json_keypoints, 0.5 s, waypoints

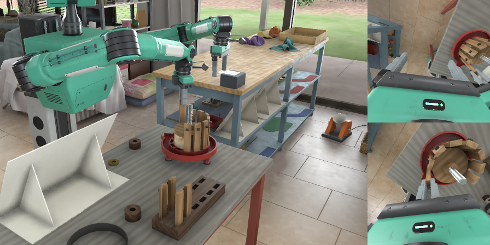R 489 143 223, 0 1 -100, 74 -67 -1, 11. L 559 377 304, 0 -1 -100, 0 -100 1, 110. Base. Camera 1111 -1149 768, -39 82 -41, 90 44 2
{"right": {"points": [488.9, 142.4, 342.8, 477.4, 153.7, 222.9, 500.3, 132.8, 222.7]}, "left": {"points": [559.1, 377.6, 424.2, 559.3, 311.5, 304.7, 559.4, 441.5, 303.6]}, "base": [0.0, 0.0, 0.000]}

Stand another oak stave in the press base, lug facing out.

{"right": {"points": [489.0, 143.1, 334.6, 481.4, 150.7, 214.6, 496.2, 137.2, 214.5]}, "left": {"points": [558.5, 378.9, 423.9, 558.8, 312.7, 304.6, 558.8, 442.7, 303.3]}, "base": [0.0, 0.1, 0.000]}
